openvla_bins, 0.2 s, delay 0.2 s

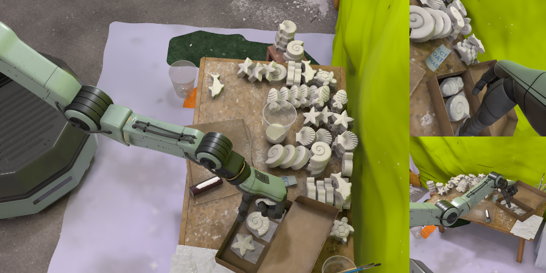R 162 204 1502, 7 82 56, 100 -6 -4, 51, tips 20 -13 147, 27 73 150, 7 42 92, -12 39 81. Camera 1452, 0 -52 -85

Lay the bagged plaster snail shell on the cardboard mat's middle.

128 133 136 128 128 128 113 128 128 128 128 128 128 128 128 128 128 128 128
